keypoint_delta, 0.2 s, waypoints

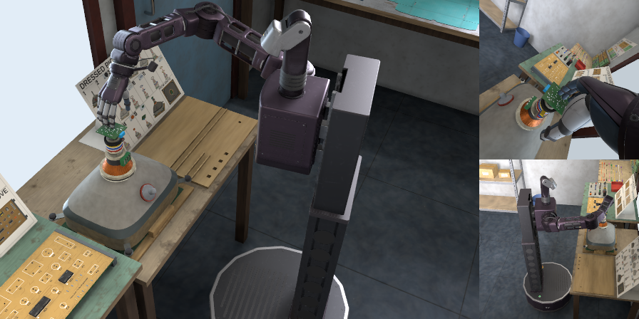R -299 1006 1196, 0 100 0, -41 0 -91, 70, tips 13 -2 105, 18 81 105, 4 80 106, -11 81 102, -23 82 89. Base. Camera 2067, 2 70 72, 100 -3 0

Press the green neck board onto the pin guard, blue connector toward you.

R499499500502500505499501497t500497499i500502500m499504500r500504500l500503499 B500500500
